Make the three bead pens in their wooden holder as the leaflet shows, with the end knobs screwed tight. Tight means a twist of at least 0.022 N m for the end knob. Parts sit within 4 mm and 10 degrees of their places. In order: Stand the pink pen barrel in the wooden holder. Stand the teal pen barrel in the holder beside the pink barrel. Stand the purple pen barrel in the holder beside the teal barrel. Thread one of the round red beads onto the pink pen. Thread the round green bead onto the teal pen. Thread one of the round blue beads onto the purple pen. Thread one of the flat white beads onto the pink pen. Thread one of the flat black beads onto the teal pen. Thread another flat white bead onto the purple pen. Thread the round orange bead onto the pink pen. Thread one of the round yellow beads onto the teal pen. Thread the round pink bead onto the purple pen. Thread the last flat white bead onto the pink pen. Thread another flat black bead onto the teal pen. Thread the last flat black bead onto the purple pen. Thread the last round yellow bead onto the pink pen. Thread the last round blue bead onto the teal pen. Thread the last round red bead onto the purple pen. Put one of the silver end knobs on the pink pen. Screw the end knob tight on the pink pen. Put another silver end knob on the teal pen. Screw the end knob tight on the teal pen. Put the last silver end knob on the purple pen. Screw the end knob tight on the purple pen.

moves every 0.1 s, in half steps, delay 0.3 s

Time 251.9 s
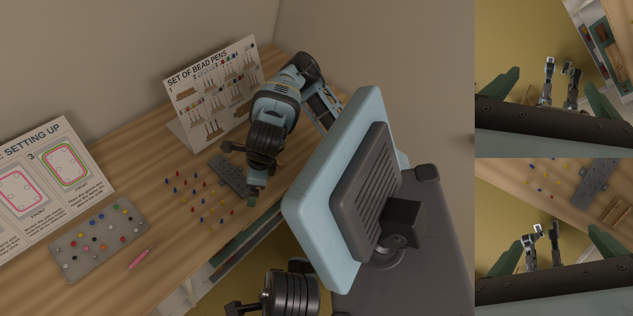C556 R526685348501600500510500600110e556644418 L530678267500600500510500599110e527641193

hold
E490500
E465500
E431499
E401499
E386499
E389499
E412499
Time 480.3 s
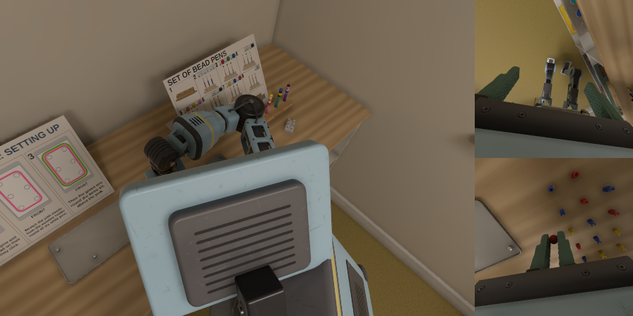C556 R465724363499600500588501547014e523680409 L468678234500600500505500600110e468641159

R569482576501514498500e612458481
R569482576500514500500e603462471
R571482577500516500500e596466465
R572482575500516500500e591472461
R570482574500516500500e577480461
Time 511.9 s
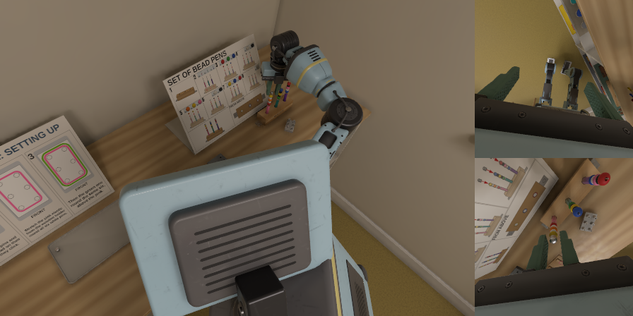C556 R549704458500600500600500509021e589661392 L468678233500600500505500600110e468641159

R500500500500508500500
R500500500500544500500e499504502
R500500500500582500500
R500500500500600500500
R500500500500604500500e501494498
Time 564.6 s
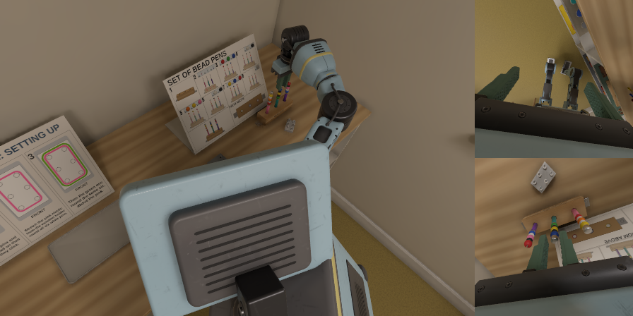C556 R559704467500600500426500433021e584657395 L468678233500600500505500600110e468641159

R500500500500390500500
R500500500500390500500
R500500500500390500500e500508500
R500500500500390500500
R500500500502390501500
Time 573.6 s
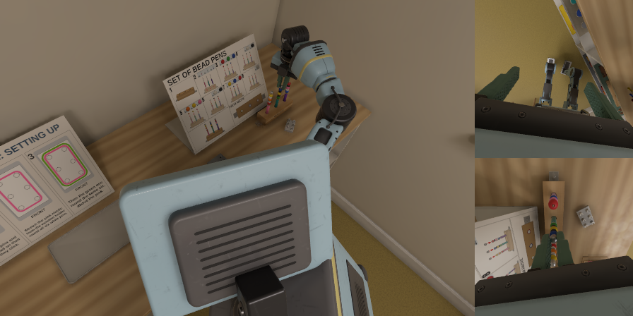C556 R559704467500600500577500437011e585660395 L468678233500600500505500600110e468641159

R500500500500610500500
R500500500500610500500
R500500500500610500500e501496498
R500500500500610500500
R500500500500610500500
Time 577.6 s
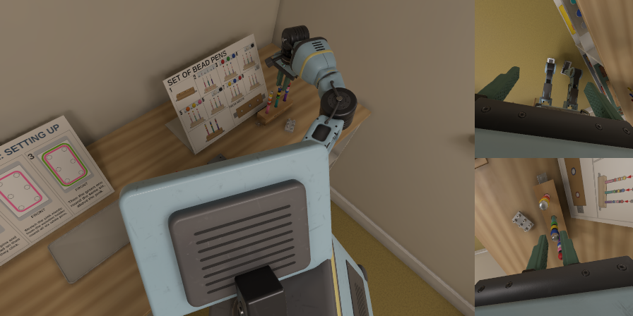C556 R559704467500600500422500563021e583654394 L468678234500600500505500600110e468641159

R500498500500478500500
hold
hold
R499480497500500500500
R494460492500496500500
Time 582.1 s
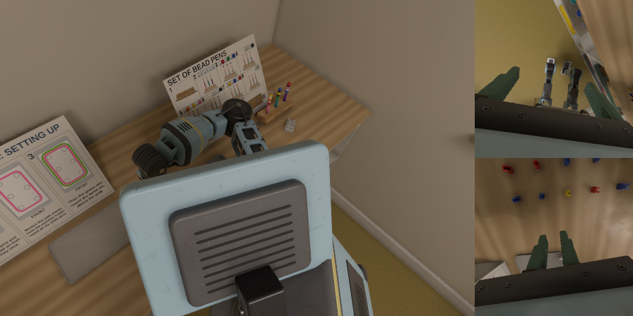C556 R456726354500600500579500439021e511683406 L468678234500600500505500600110e468641159

R463522460500472500500
R477524473500480500500
R489516488
R497504497499496502500
hold
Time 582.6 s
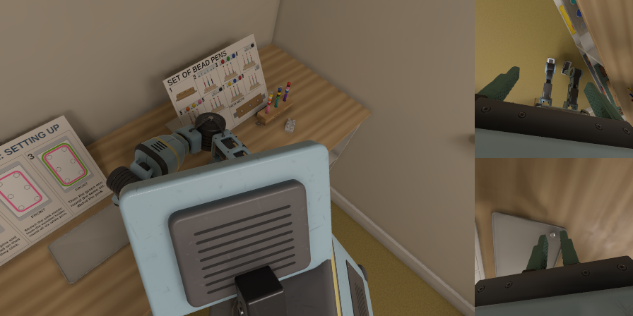C556 R442732339500600500595500469021e492690395 L468678233500600500505500600110e468641159

hold
R499502502500516500500
R499504502500530500500
R500506500500534500500
R500506500498534499500
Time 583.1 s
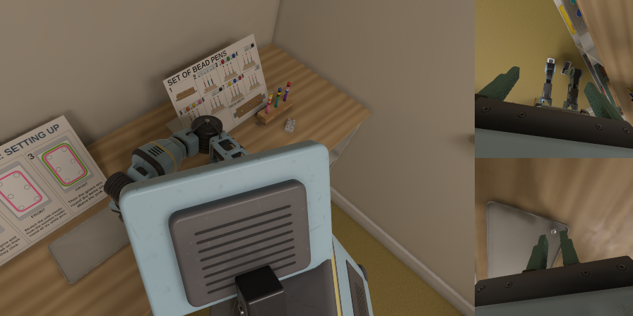C556 R441733338499600500596501471021e492691395 L468678233500600500505500600110e468641159

R500504500498532499500
R500504500500532500500
R500504500502534501500
R500506500500534500500
R502510501500530500500
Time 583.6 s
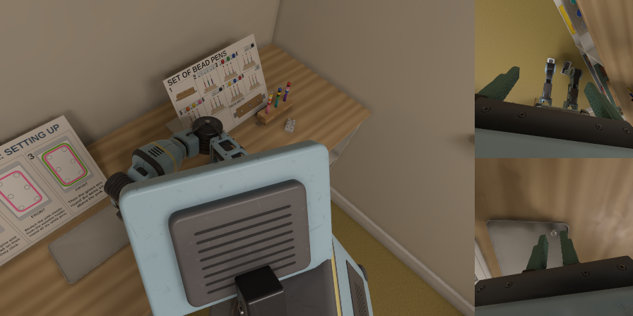C556 R441734338500600500582500443021e492692395 L468678234500600500505500600110e468641159

R501516503500524500500
R500522500500514500500
R500526500
R500518500
hold
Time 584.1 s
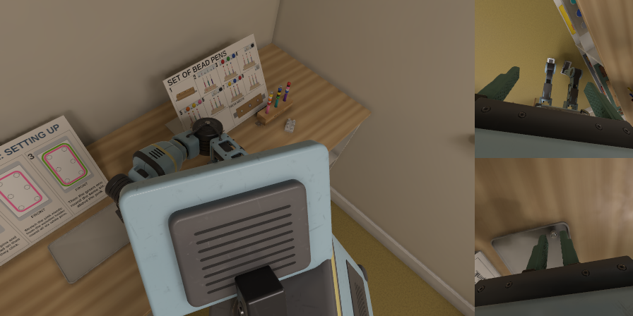C556 R442737338500600500565500424021e493693395 L468678233500600500505500600110e468641159

hold
R500500500500500500479
hold
hold
hold
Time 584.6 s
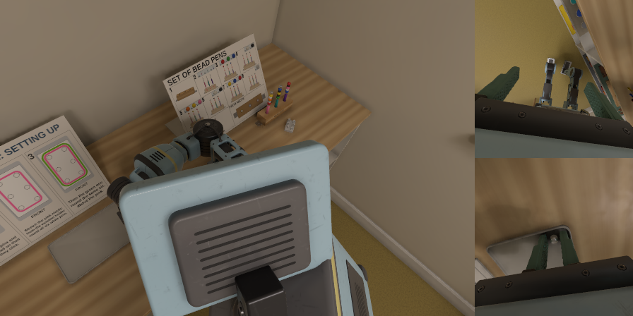C556 R441740338500600500563500422021e493695395 L468678233500600500505500600110e468641159

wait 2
R502478501e499484504
R508458507500498500500
R531450525500494500500
R556452546500492500500
R571454558500492500500
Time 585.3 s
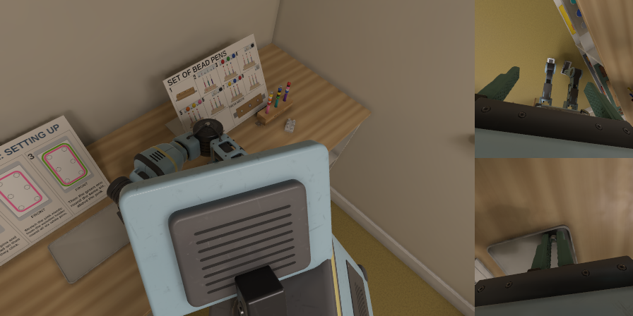C556 R442739338500600500563500422011e493693395 L468678234500600500505500600110e468641159

R574460561499492497500
R576464562499490497500
R576464562501490498500
R576462562500490500500
R576462562500490500500
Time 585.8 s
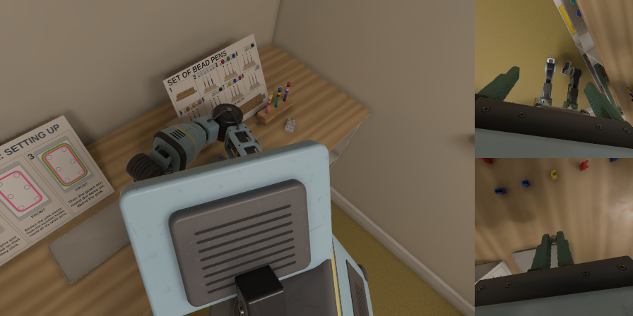C556 R458725352500600500569500427011e515683407 L468678234500600500505500600110e468641159

R576464562501492498500
R576464562501492498500
R576464562500490500500
R576462564500490500500e617468472
R576462564501492498500e608480467
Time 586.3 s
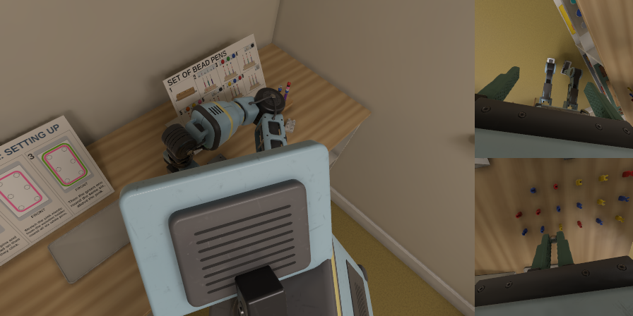C556 R479715369500600500575500434011e547669410 L468678234500600500505500600110e468641159

R576464562501492498500e602486461
R576466562501490498500e593494458
R576468564498490499500e583484450
R574470569500492500500e576474445
R570474572500492500500
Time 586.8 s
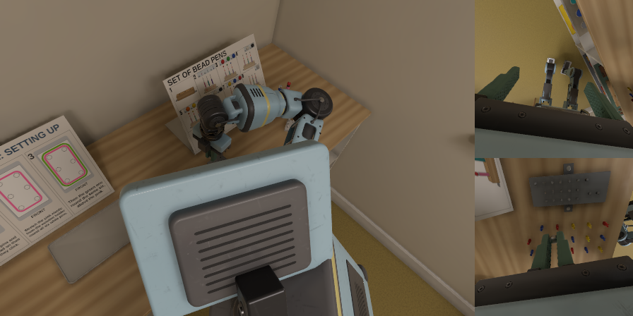C556 R498705385499600500580501440011e572664403 L468678234500600500505500600110e468641159

R569482576501490498500
R566490579503490499500
R563496583503490499500
R562498584501490498500
R562500584500492500500e511512491
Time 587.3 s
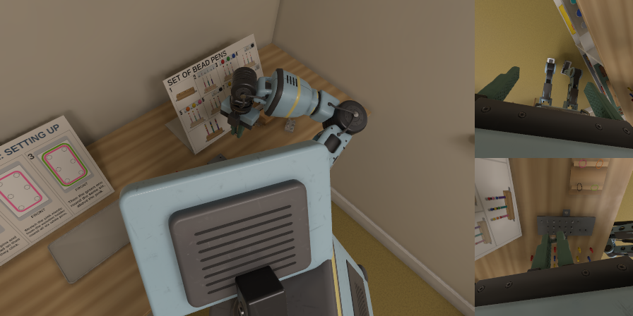C556 R517698404499600499585500447011e592661390 L468678233500600500505500600110e468641159

R560502586502492501500e505512497
R560502586503490499500e499506502
R560500586501490498500e496484501
R557500587501490498500e488472504
R559500588503490499500
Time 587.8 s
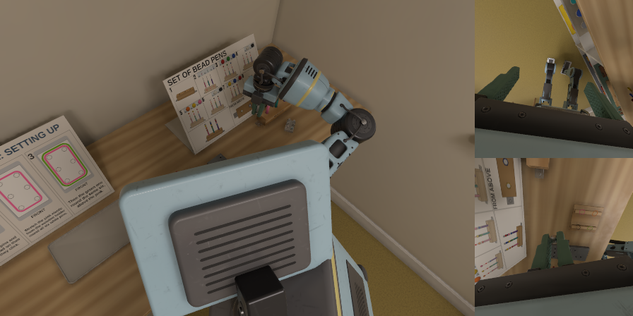C556 R534697427499600499589501455011e597663385 L468678234500600500505500600110e468641159

R559500588503490499500
R559500588503492499500
R557502587503492499500
R556502584503490499500
R551504579503490499500
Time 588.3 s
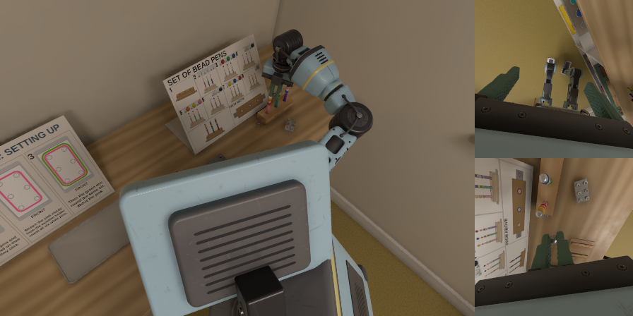C556 R551697451499600499593500463011e593659388 L468678233500600500505500600110e468641159

R544508570503492499500
R529516550
R516524529501496498500
R506518513
hold
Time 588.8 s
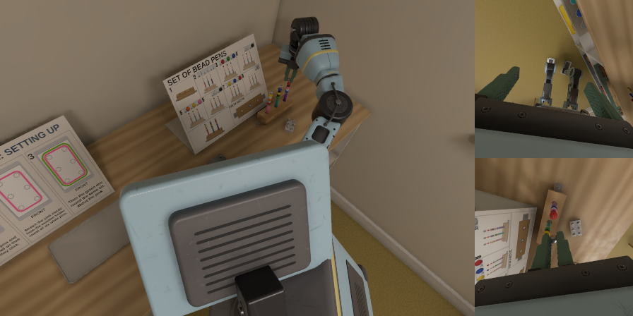C556 R566698472499600500596501471011e580658398 L468678234500600500505500600110e468641159

R497502501
hold
hold
hold
R497504501
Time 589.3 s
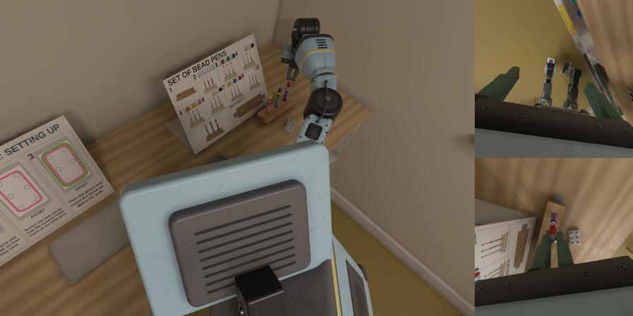C556 R569701476500600500596500473011e576660400 L468678233500600500505500600110e468641159

R497508501
R499508502
R499508502
R500508500
R500508500
R500506500
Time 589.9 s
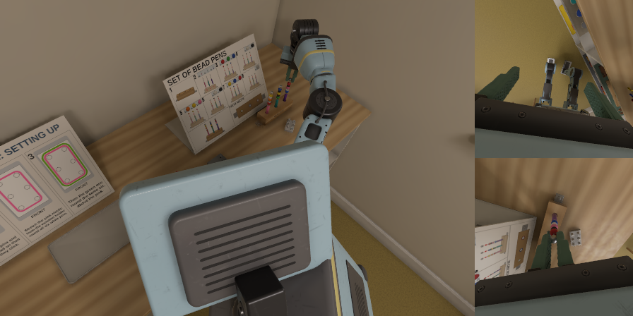C556 R568703476500600500596500473011e576660400 L468678234500600500505500600110e468641159

R500506500
hold
hold
hold
R498498499
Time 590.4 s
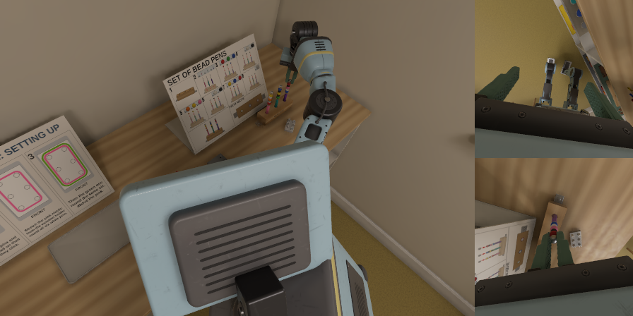C556 R568704476500600500596500472011e576661400 L468678233500600500505500600110e468641159

R498494499
R500494500
R500496500
hold
hold
R503504503
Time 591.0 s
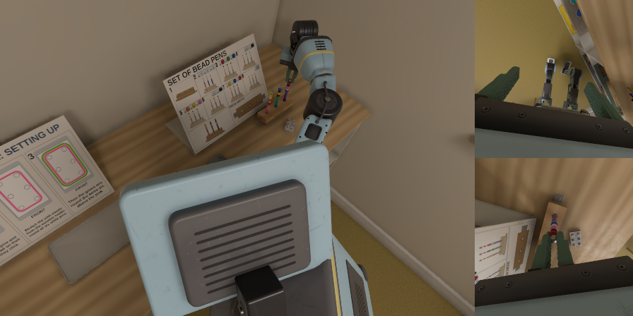C556 R568703476500600500596500473011e576661400 L468678233500600500505500600110e468641159

R507508504500508500500
R505506504500544500500e499510504
R501502503500584500500
R499502502500602500500
R500502500500604500500
R502502501500604500500
